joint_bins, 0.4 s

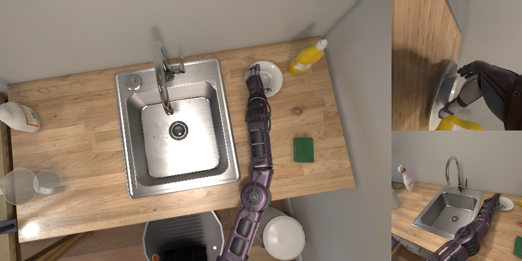R joints 96 37 -115 32 82 -20 -33, 745 -459 945, 42 -71 -57, 88 48 5, 81, tips 14 -12 102, 17 90 104, 3 89 105, -11 90 102, -24 88 86. Torso joints 553. Camera 477 -157 1890, 12 -2 -99, -16 -99 0

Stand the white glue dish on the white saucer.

147 137 119 158 100 115 161 255 128 129 129 128 128 128 128 128 128 128 128 128 128 128 128 128
